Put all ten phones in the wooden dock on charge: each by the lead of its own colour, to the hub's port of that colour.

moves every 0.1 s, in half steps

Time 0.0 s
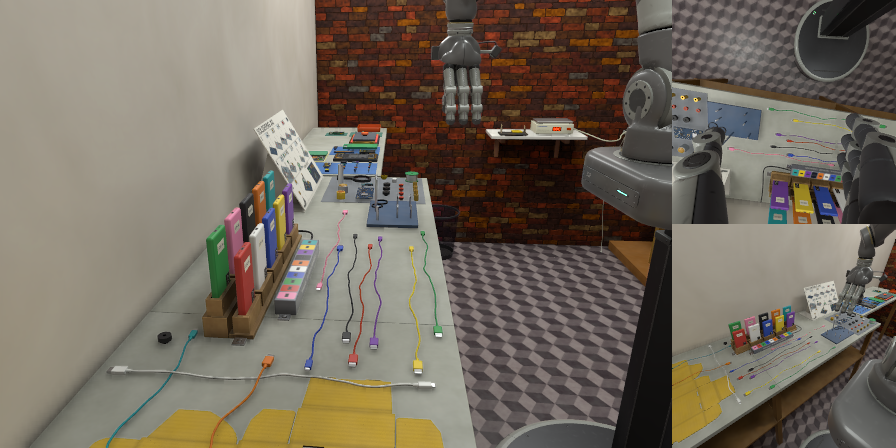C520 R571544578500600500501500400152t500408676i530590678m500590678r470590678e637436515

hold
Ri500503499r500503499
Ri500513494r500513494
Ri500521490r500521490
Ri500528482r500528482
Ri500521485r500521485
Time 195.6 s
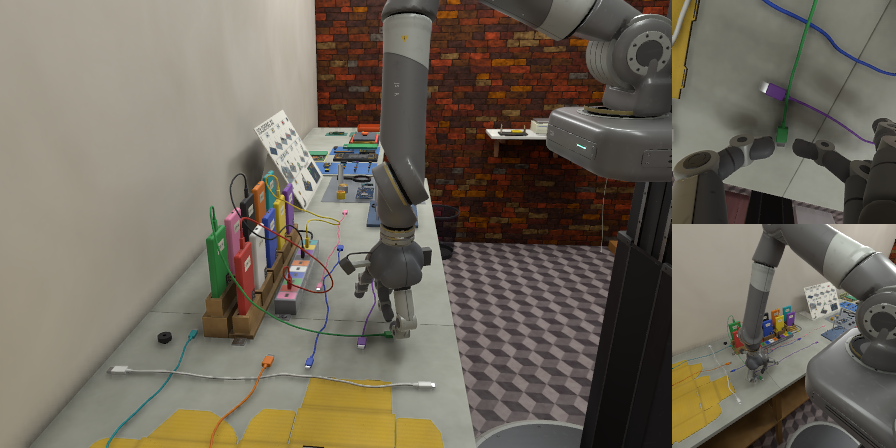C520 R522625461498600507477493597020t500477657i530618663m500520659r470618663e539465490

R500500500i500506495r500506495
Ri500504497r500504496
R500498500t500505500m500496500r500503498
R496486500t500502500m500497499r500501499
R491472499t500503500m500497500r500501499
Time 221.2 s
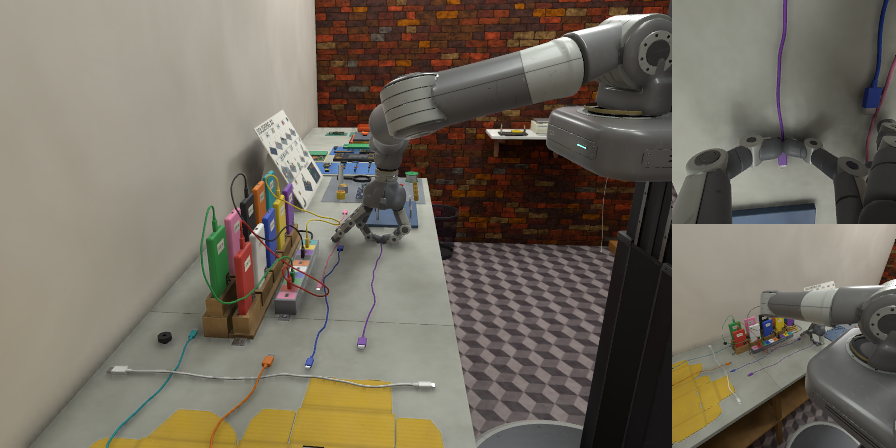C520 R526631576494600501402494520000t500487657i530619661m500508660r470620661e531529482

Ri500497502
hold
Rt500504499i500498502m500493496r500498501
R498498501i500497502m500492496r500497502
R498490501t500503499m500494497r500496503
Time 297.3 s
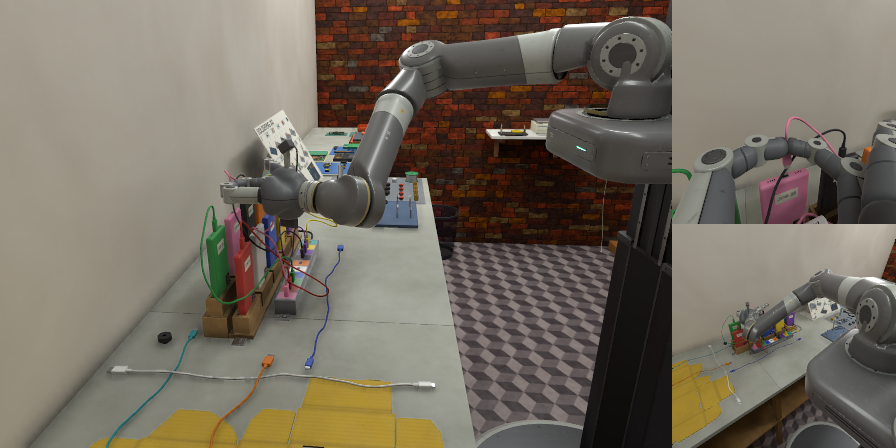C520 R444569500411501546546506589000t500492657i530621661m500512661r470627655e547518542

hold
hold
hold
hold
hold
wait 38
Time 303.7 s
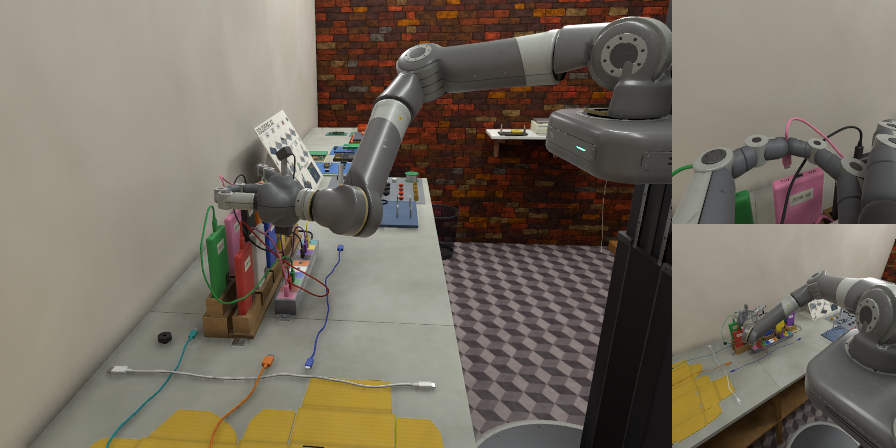C520 R441571496409498542542509590000t500492658i530621661m500512661r470627655e545519540

R505510515
R506504515
R507500510
R509500505
hold
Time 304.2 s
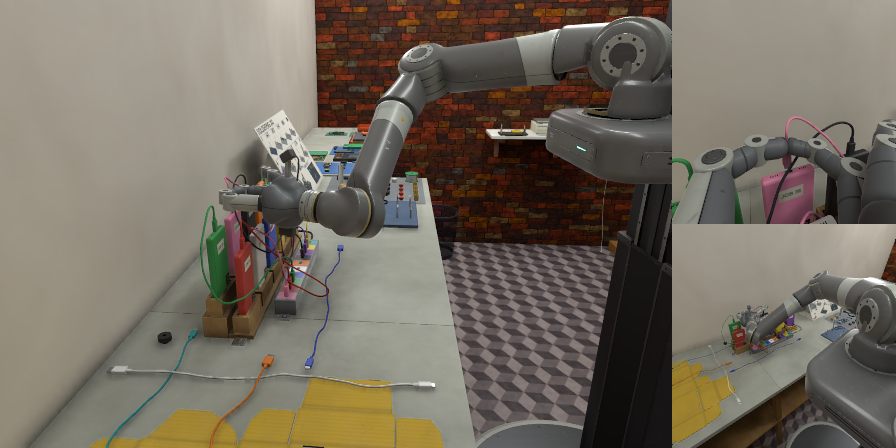C520 R443572499409498542542509590000t500492658i530621661m500512661r470627655e547519542

hold
hold
hold
hold
hold
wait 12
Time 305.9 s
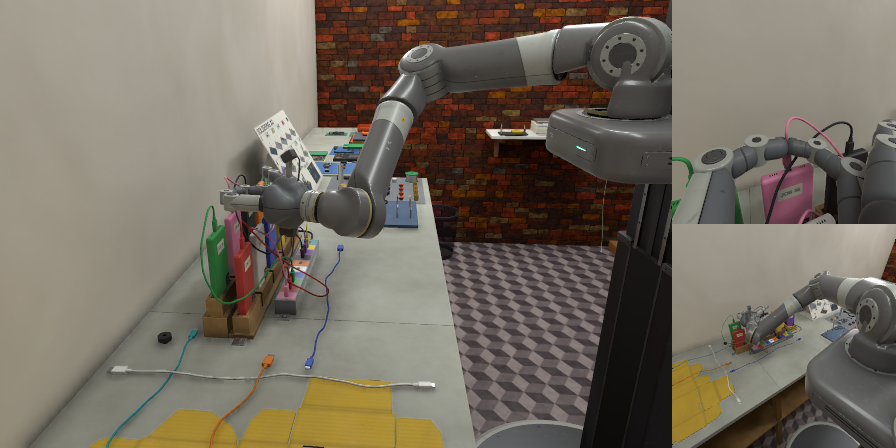C520 R443572499409498542542509590000t500492658i530621661m500512661r470627655e547519542

hold
hold
hold
hold
hold
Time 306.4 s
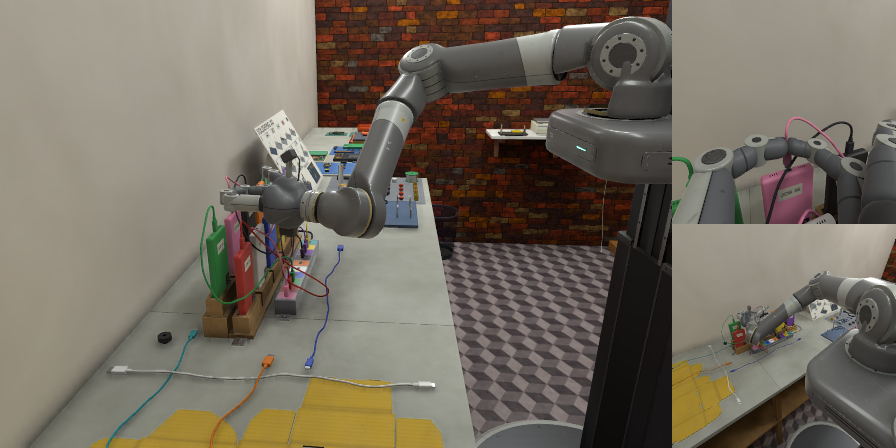C520 R443572499409498542542509590000t500492658i530621661m500512661r470627655e547519542

hold
hold
hold
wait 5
R502502499501502497500
R504504500
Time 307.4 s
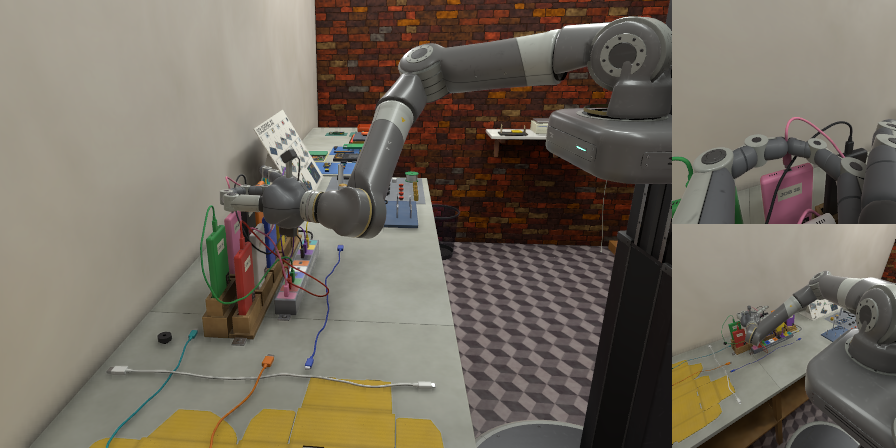C520 R443572499410498543542509590000t500492658i530621661m500512661r470627655e547520542

R502504499501502497500
R496504502
R496506500
R500510500i500505496
R502512499
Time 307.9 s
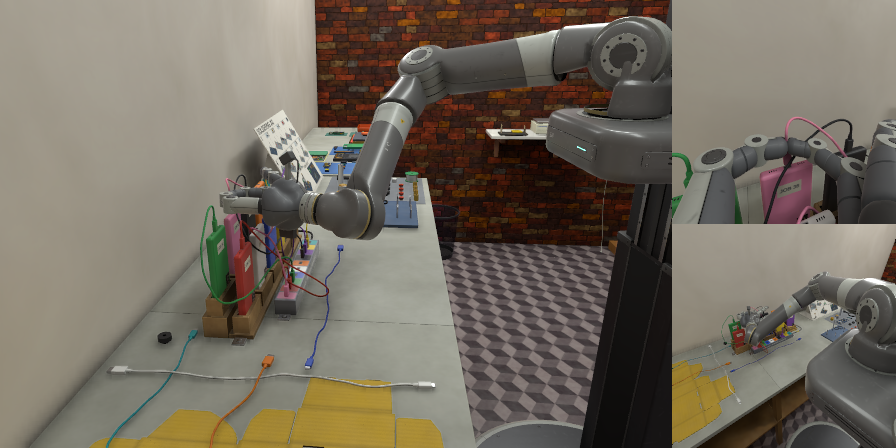C520 R443573499410499543543508590000t500492658i530621660m500512661r470627655e546520541

R500514500
R500516500i500503497
R500520500
R500522500
R500518500
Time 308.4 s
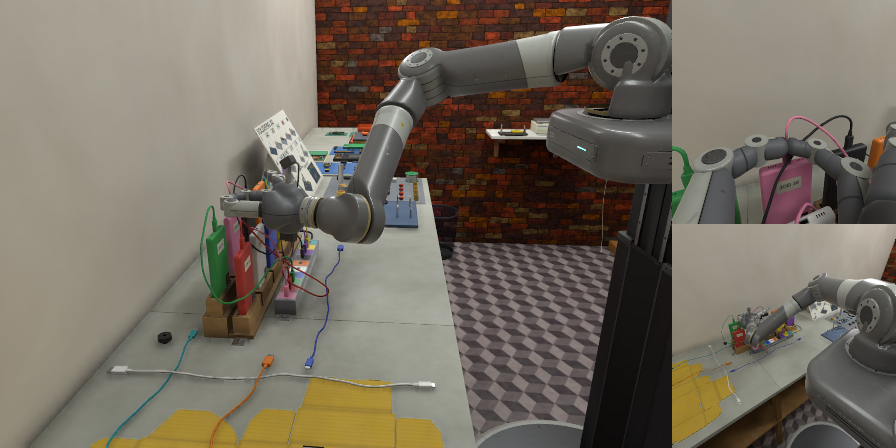C520 R443575499410498543543508590000t500492658i530626656m500512661r470627655e546522541

R502520499
hold
R498502501499500498500
hold
hold
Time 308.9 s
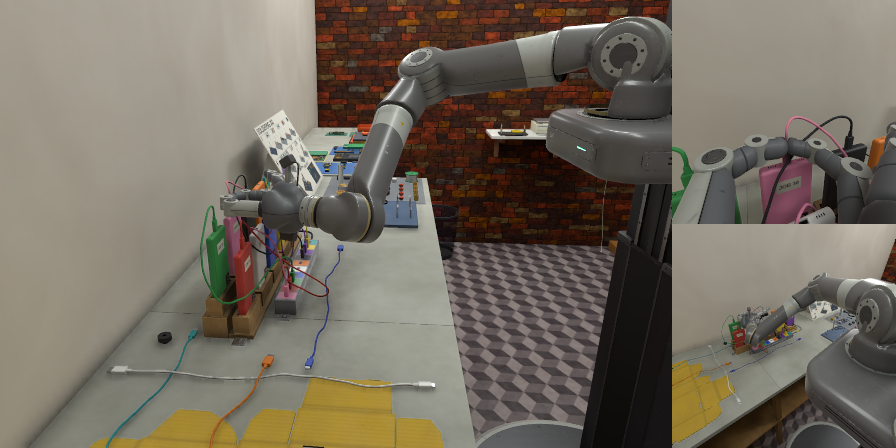C520 R443575500410498543543507590000t500492658i530626655m500512661r470627655e546521541

hold
hold
hold
hold
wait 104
R502504499t500489501i500498501m500502499r500498502
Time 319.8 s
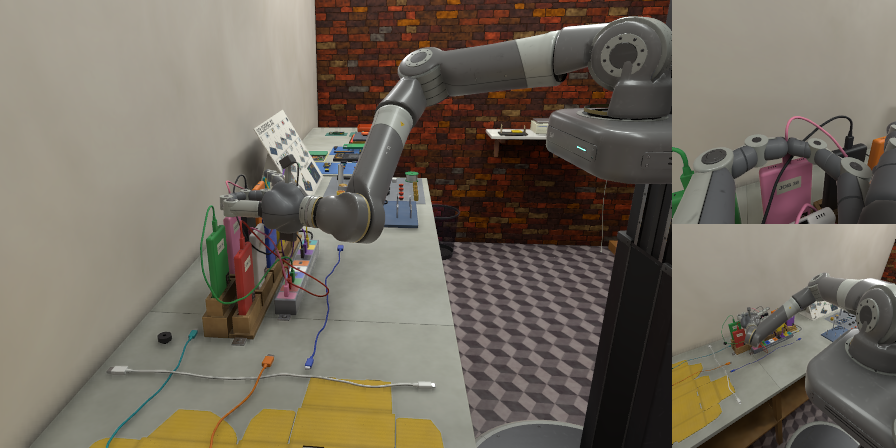C520 R443575500410498543543507590000t500492658i530626655m500512661r470627655e546521541

R502502499t500485501m500505498
Rt500483501i500499501m500507498
Rt500492500
Rt500499499m500502500
Rm500499501
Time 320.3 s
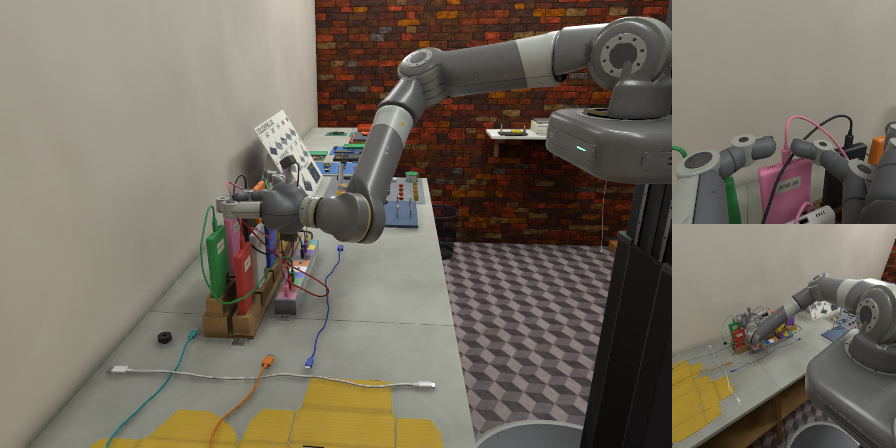C520 R443575499410499543543507590016t500479658i530625656m500518659r470625657e546522541

Rt500503500
R502498499
R506496498
R513494494
R525490487499500498500
R541486478497500497500
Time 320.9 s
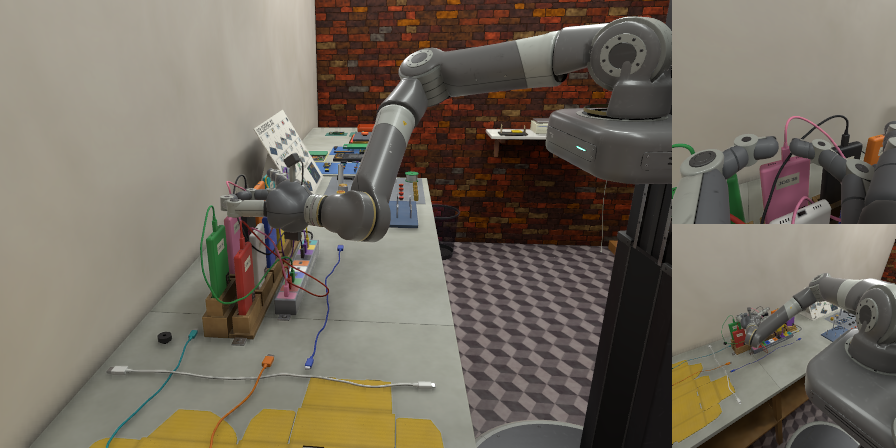C520 R446574498410499543543507590012t500481658i530625657m500517660r470625657e547522542

R550484470492500491500
R555486461487502480500
R555488450478502468500
R551498446469502459500
R547506443464502452500
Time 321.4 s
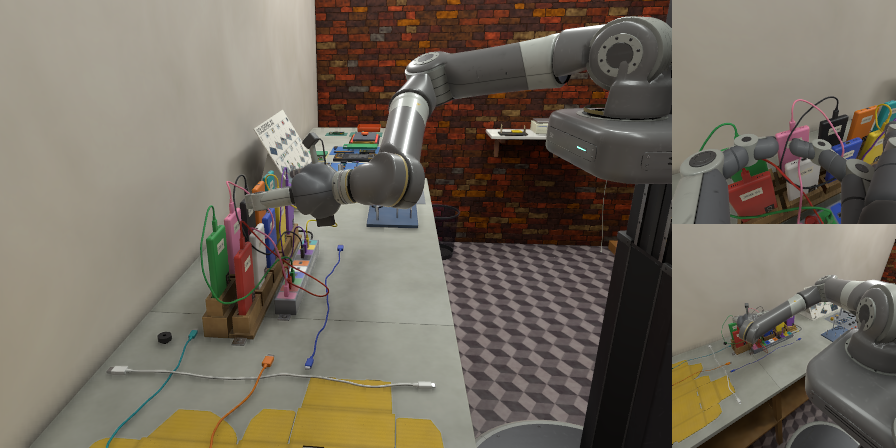C520 R461572486413528542546512588012t500481658i530625657m500517660r470625657e551523547

R544510440463502449500
R543512438461502449500
R543518438461506449500
R540524437461512449500
R536532437462518451500
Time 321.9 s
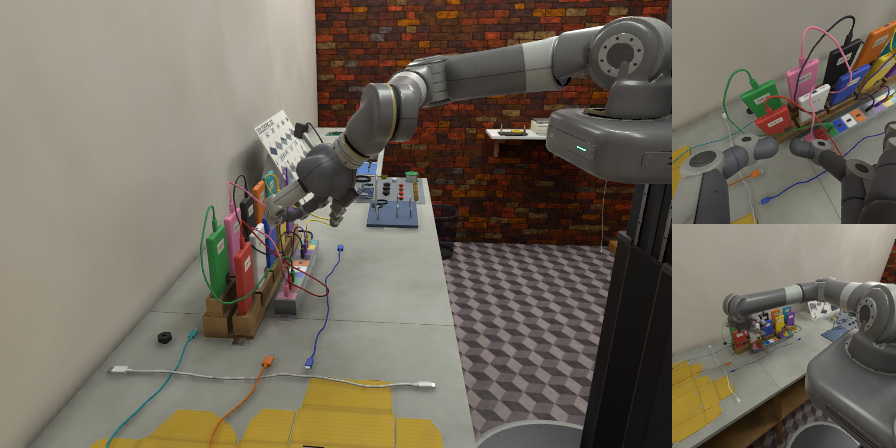C520 R474577469440575526558519579012t500481658i530625657m500517660r470625657e549524544

R533540436463522455500
R530548439467530460500e476514460
R524554444472538464500e477520456
R516560447475544467500e475516452
R512562451478548470500e478516453
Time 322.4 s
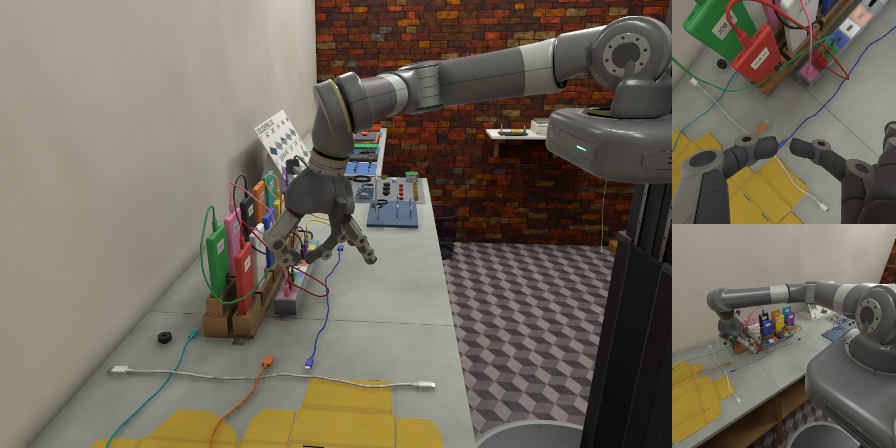C520 R482592453477597513585513551012t500481658i530625657m500517660r470625657e542526532

R510564457481552476500e484524457
R506566463484554479500e490530461
R503568466485554480500e493534464
R503566471487550484500e496532471
R504560479490542487500e502534480
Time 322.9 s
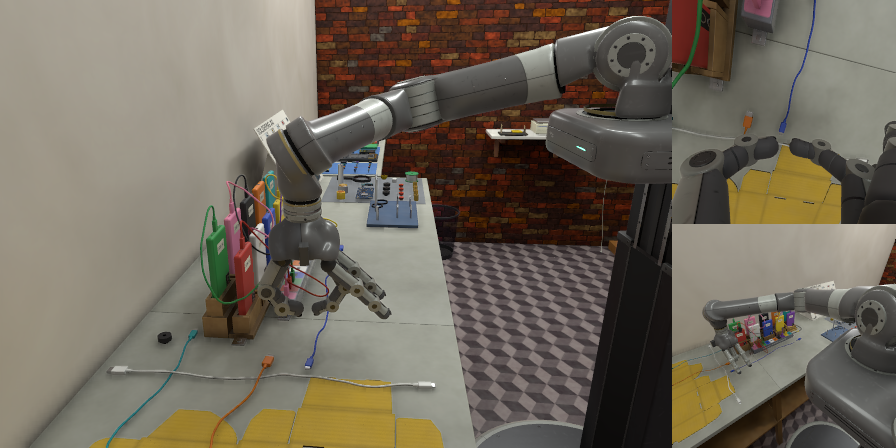C520 R484610442503600503600497501012t500481658i530625657m500517660r470625657e539534521

R501548487492530492500e505534487
R501534491496516495500
R501518497
R500506500
hold
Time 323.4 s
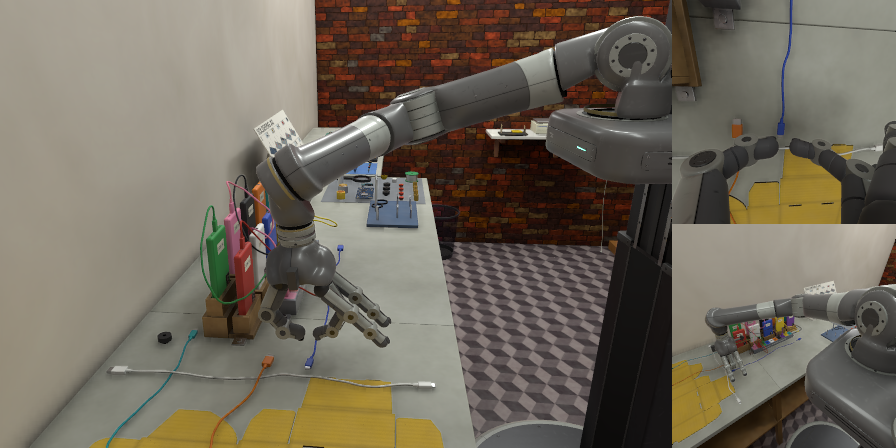C520 R484618440507600499599493486012t500481658i530625657m500517660r470625657e539539519

hold
R501512506
R503526512
R503538516
R503544516499500503500
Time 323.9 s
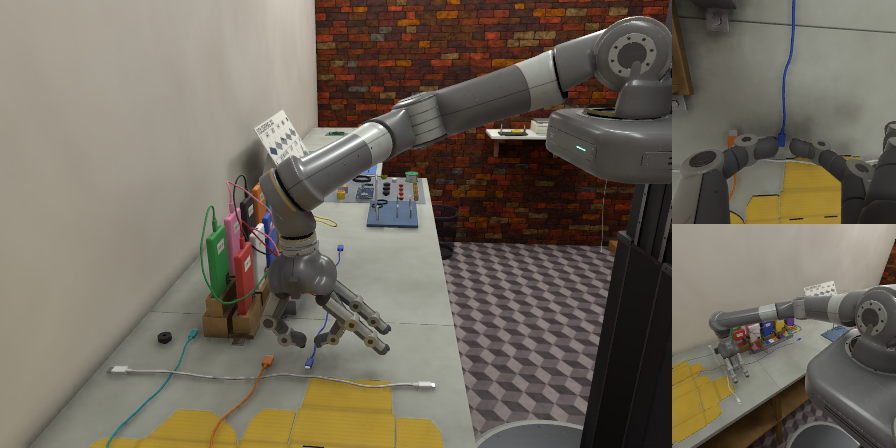C520 R485625443507600499599493487012t500481658i530625657m500517660r470625657e540541520

R502540510e507510506
R502530504e500500500
R499520503e499500498
R501514502
R500506500
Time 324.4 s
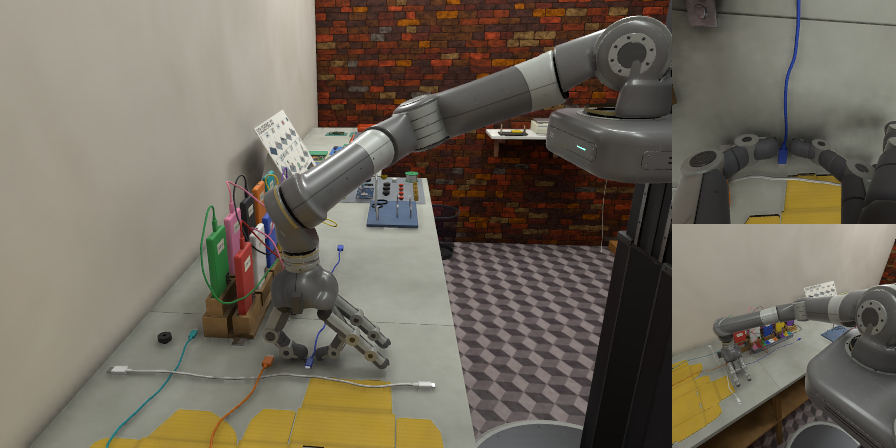C520 R485631444506600499599494487011t500482657i530625657m500517660r470625657e541543520

hold
Rt500499501
hold
Rt500501501m500496500
Rt500503501m500495500
Rm500495500
Rt500503501m500495500
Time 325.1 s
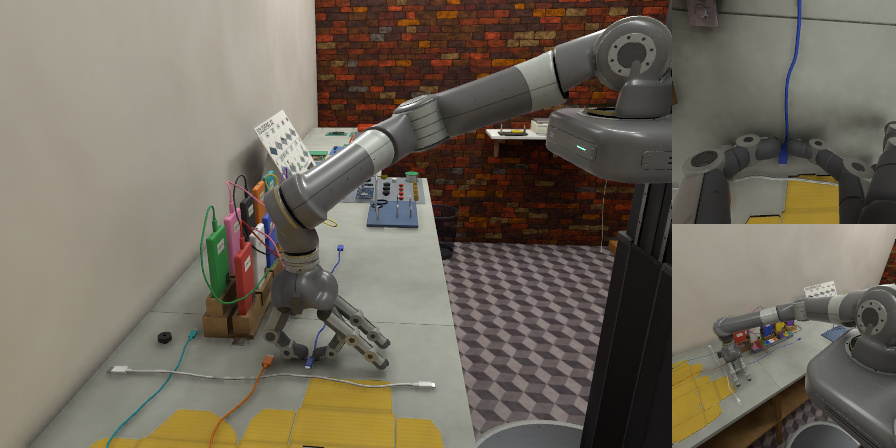C520 R485631444506600499599494487005t500484657i530625657m500513660r470625657e541543520

Rt500503501m500495500
Rt500503501m500495500
Rt500503501m500495500
Rt500498501m500494500
Rt500502499i500499501m500495497r500499501
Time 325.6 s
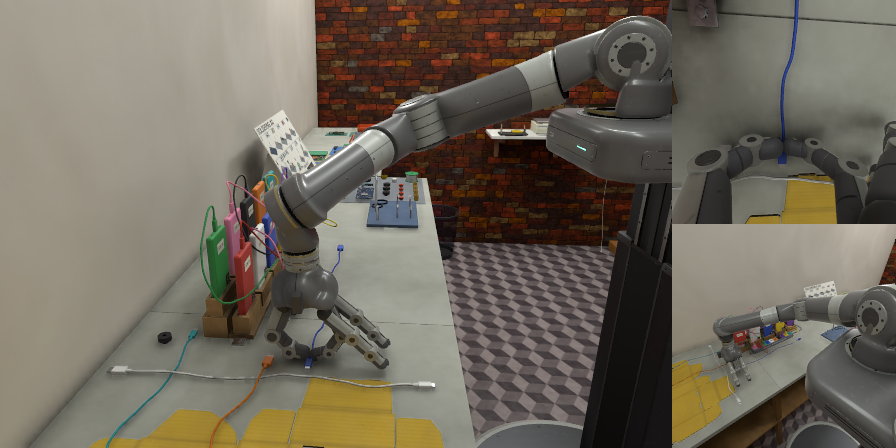C520 R485631444506600499599494487000t500487658i530625657m500508661r470625657e541543520

Ri500496504m500494496r500496503
Ri500494505r500495504
Rt500503499r500495504
Ri500498502r500496503
Ri500497502
hold
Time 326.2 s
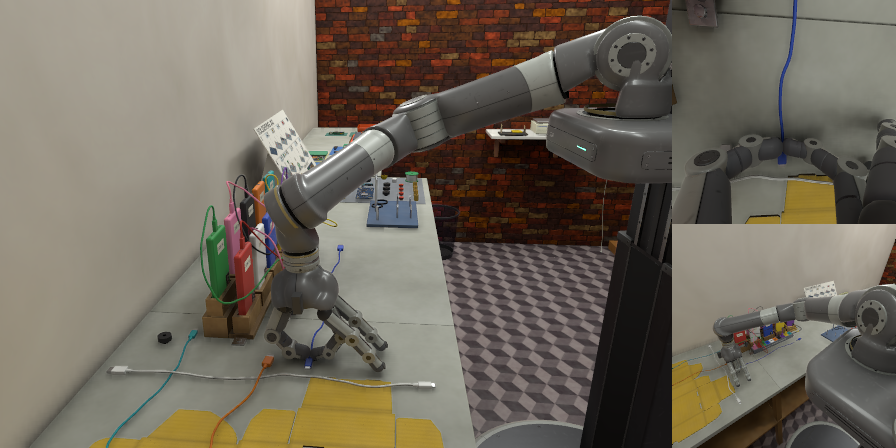C520 R485631444506600499599494487000t500486657i530618662m500508660r470618662e541543520

Ri500499501r500498501
Ri500499501r500499501
hold
R502498499i500500499
R502490499i500500499
R500478500i500499500
R499472503t500503499i500499501m500494497r500499501
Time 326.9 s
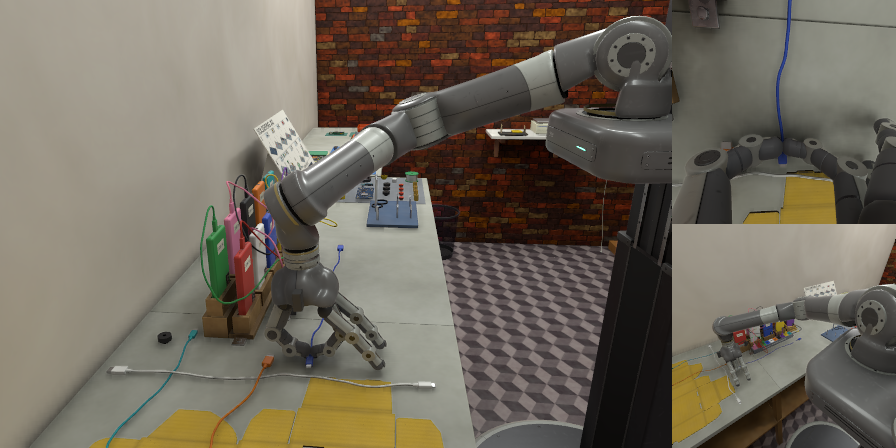C520 R485629444506600499599494487000t500487657i530616663m500507660r470617663e541541521

R501474502t500504498i500498502m500493496r500498501
R502482499i500498502r500497502
R499490498t500505498i500497502m500492496r500497502
Ri500497502m500491495r500497502
Rt500506497i500497502m500490494r500497502
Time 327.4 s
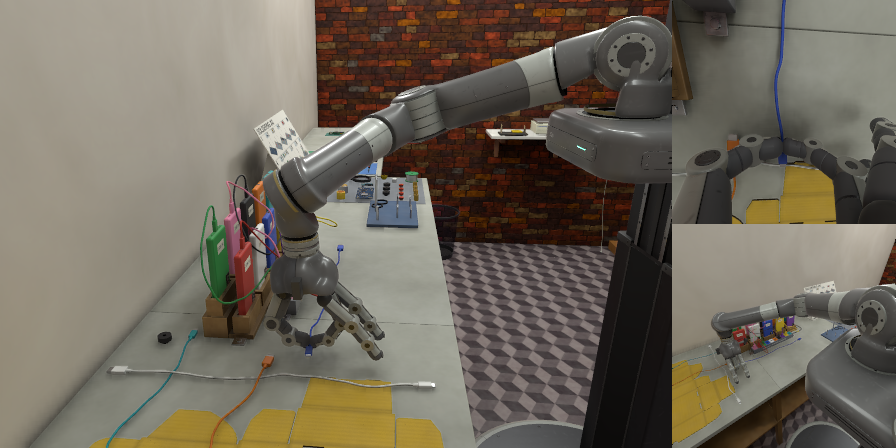C520 R485625444506600499599494487000t500487658i530613666m500507661r470613666e540538521

Ri500497502m500489494r500497502
Rt500507496i500507495m500489493r500507495
Ri500512491r500512491
hold
Ri500509492r500509492
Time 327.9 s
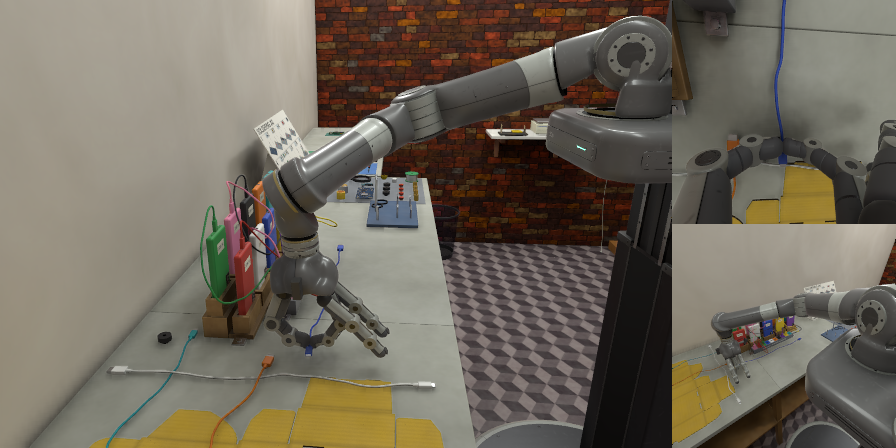C520 R485625444506600499599494487000t500487658i530623659m500507661r470622659e540538521

hold
hold
hold
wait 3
R503494501e502502504
R506488504e503502507
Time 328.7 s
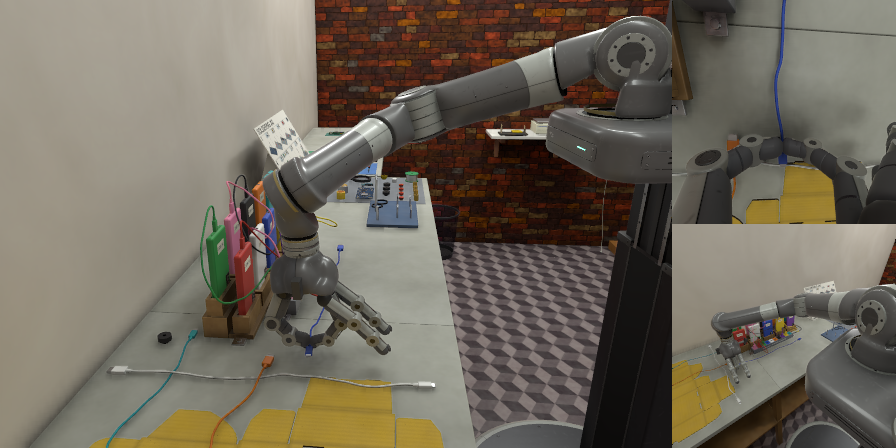C520 R485624444506600499599494487000t500487658i530626655m500507661r470626655e540538522

R516478511503498501500
R529470518503496503500
R543458529503496503500
R553448538504494505500e518464557
R564442548507492506500e527460567
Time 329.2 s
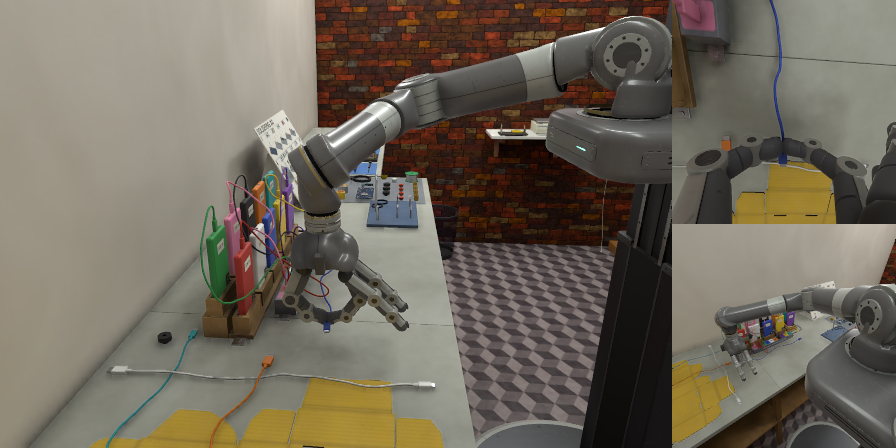C520 R494615450502600502599498490000t500487658i530626655m500507661r470626655e543532533

R573436558509492507500e530448570
R572430565509492507500e535438570
R567430569509492507500e541436569
R560428574511492506500e543430564
R556426578511492504500e552426565
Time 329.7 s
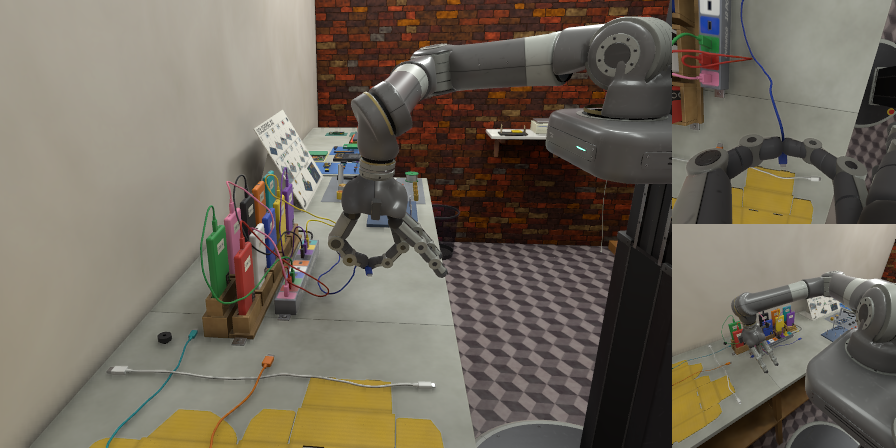C520 R513596468493599509600507498000t500487658i530626655m500507661r470626655e555516552

R548422582511492504500
R542420582509492505500e569428559
R540420583509494505500e576438554
R537418586511494504500e580440548
R533418586510494502500e587438545
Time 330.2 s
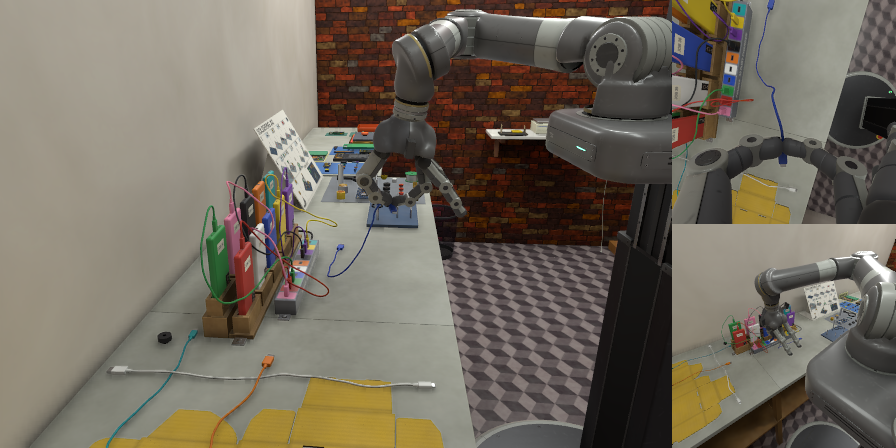C520 R524574491486598516599513506000t500487658i530626655m500507661r470626655e575499569

R531420587509494501500e594444540
R529418588508496499500e598448534
R529418588508496499500e599454527
R531418587510496498500e598454521
R533418586509498496500e597456513
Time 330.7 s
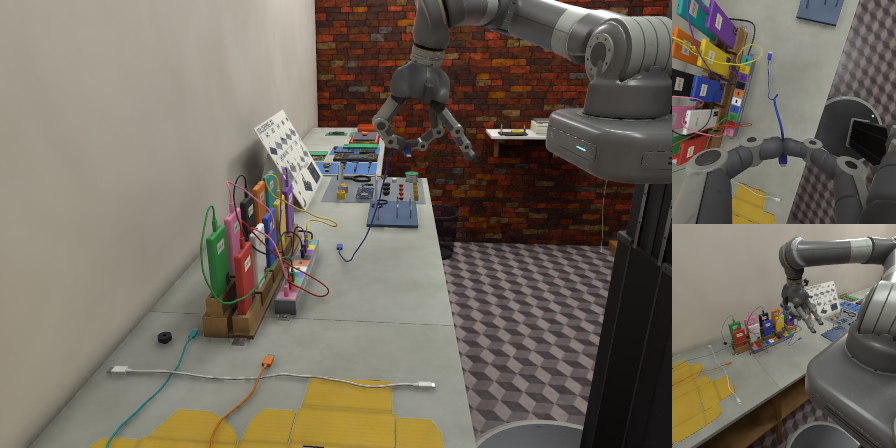C520 R533551515484596523598513512000t500487658i530626655m500507661r470626655e603486579

R533418586508498494500e595460507
R535418587508498494500e594462501
R537418586508498494500e593460495
R539418586508498492500e587462489
R539420581508498492500e576466485
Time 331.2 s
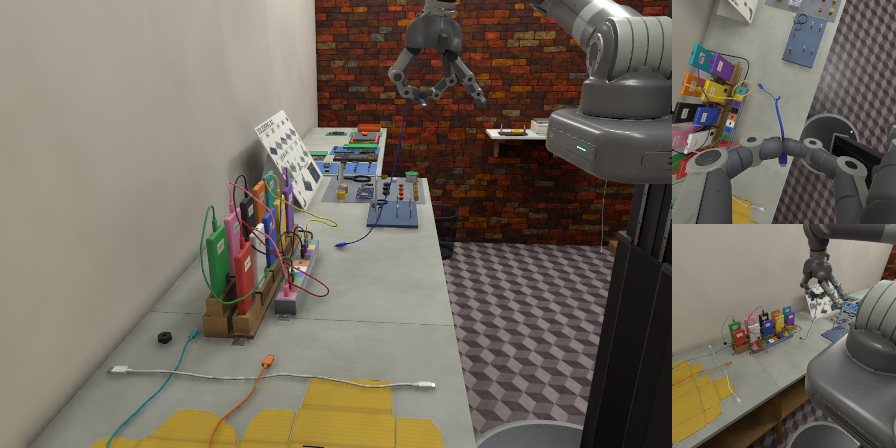C520 R544529538488595528598508515000t500487658i530626655m500507661r470626655e630477579

R536424574509498492500e564462481
R521440554512498493500e535458480
R504458529515498495500e505460482
R481478502519496498500e474462485
R464496476522494499500e447462488
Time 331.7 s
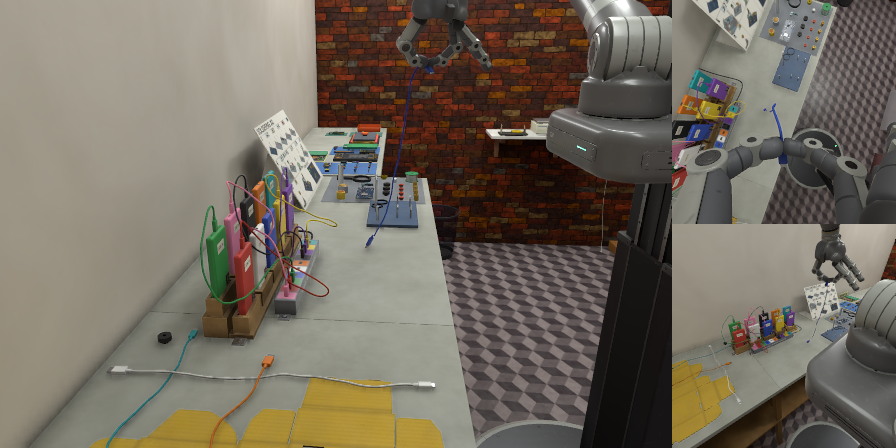C520 R548516550491592539598501519000t500487658i530626655m500507661r470626655e636468574

R444516450523490503500e411464486
R428532429524486505500e387464481
R421540419523482508500e373472474
R420542417523478508500e372482470
R421542419521474508500e373498468
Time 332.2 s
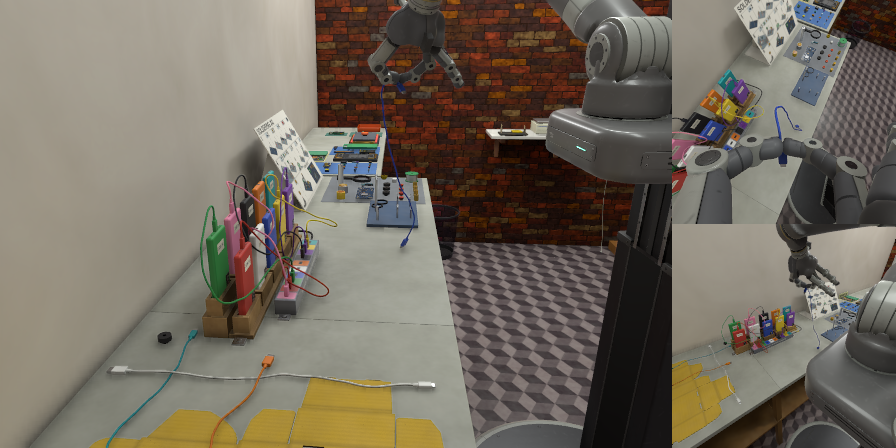C520 R529524532481580557595499532000t500487658i530626655m500507661r470626655e606459568

R422542425520472511500e382514468
R425546437522470515500e397526473
R428552450522470516500e406538473
R431556467527472521500e414550478
R431560482529472527500e424564485
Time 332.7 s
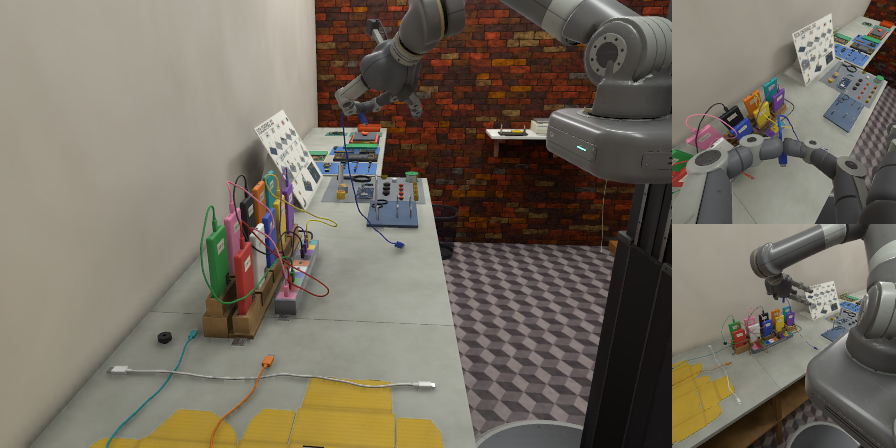C520 R507536517456561565583500555000t500487658i530626655m500507661r470626655e577465558

R436564497529472531500e443578499
R440564508527472532500e459592511
R448560510523472529500e477580517
R453554512517472525500e491544510
R457550512514472522500e491512495
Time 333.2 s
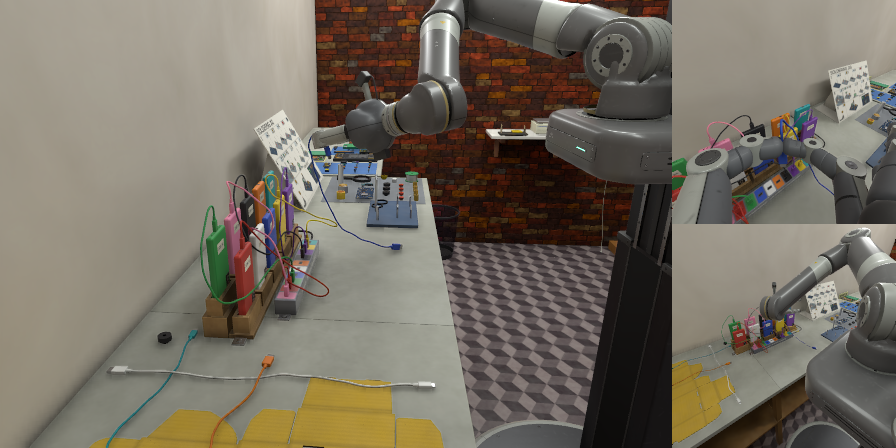C520 R490552519427530562566505575000t500487658i530626655m500507661r470626655e566483559

R455550513511472521500e483486481
R450554515509468520500e478472468
R446556517508464518500e473470462
R444558517506462515500e472484466
R436560519504460514500e476506480
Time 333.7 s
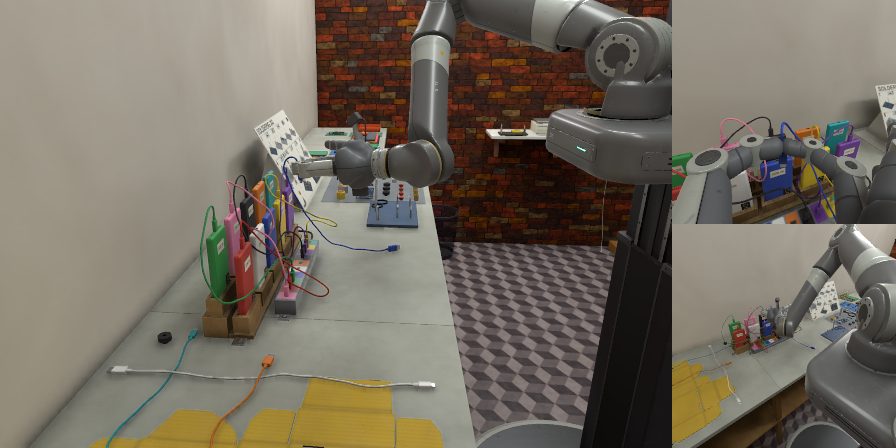C520 R476566522408510538539507592000t500487658i530626655m500507661r470626655e559480551

R436556519502464510500e485526496
R444548517501472506500e489528500
R455534513499482503500
R466522508500490500500
R477514503
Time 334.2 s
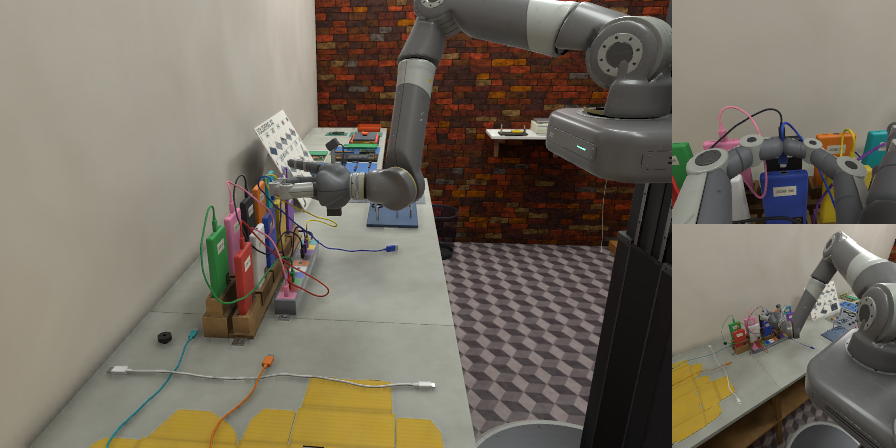C520 R461576525401503517517508598000t500487658i530626655m500507661r470626655e555486549

R486508504
R493504503
hold
hold
hold
R500502500498498501500
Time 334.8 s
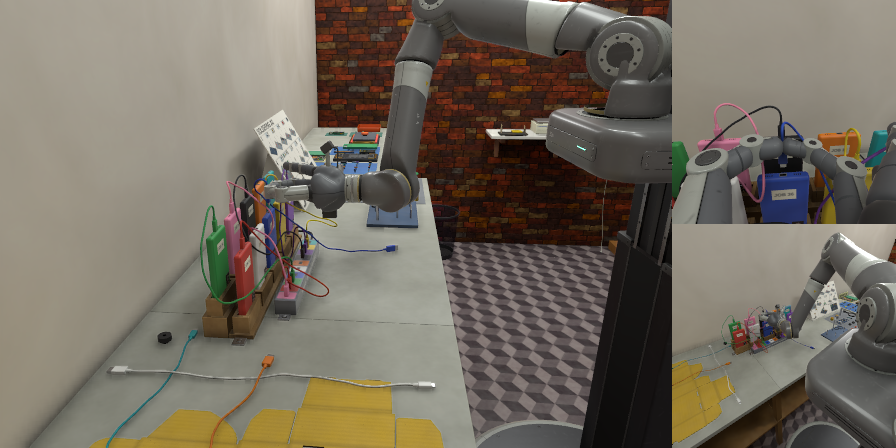C520 R459578525401503517517508598000t500487658i530626655m500507661r470626655e554487548

R500508500
R500510500499500503500
R502510499
R502512499499500503500
R500512500499500503500
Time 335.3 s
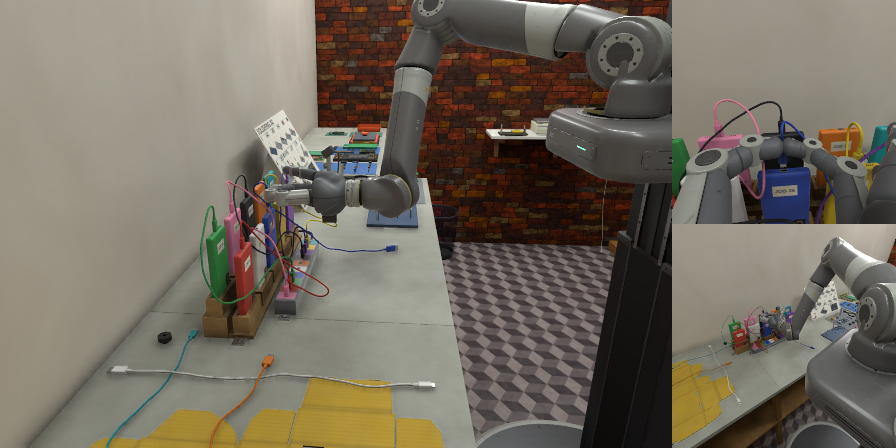C520 R459580525401501516516510598000t500487658i530626655m500507661r470626655e554491549

R500510500
R497508499
R496508500
R498508501
R500510500
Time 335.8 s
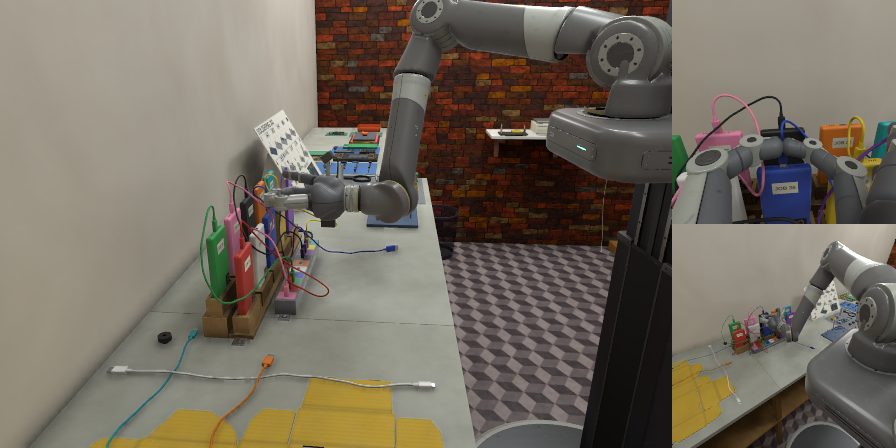C520 R459582525401501516516510598000t500487658i530626655m500507661r470626655e553493549

R500514500500500500500
R500516500
R502520499
R502522499
R502524499
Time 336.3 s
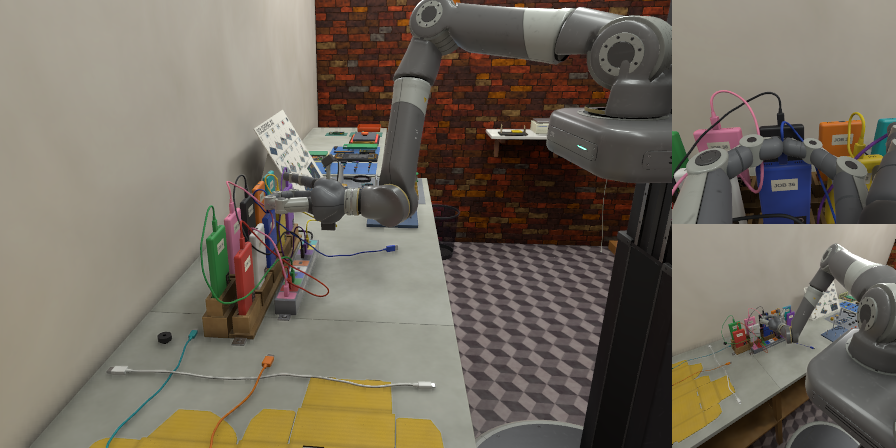C520 R459584525401500516516510598000t500487658i530626655m500507661r470626655e553496550

R501520497r500499501
R500502500499500498500r500500501
hold
hold
R501502497
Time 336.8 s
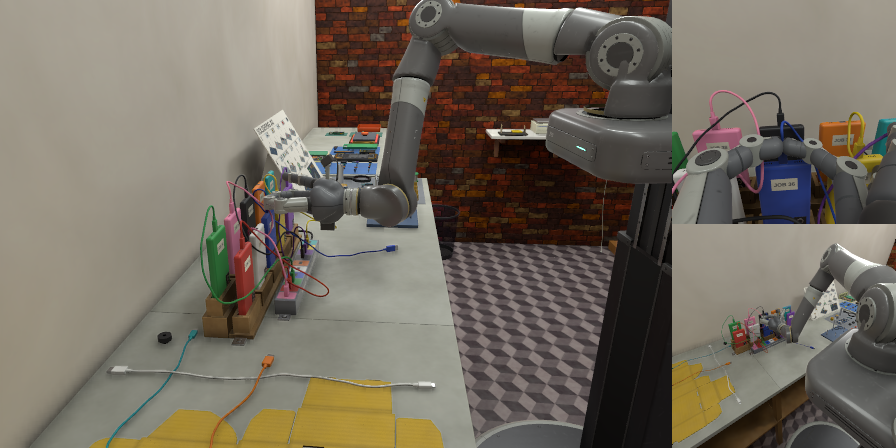C520 R459584525401500516516510598000t500487658i530626655m500507661r470626655e553495550

hold
R499502498
R501502497t500496500i500498502m500508499r500498501
Rt500493500m500512499
Rt500491501m500514499r500499501
R500500500t500495500m500509500
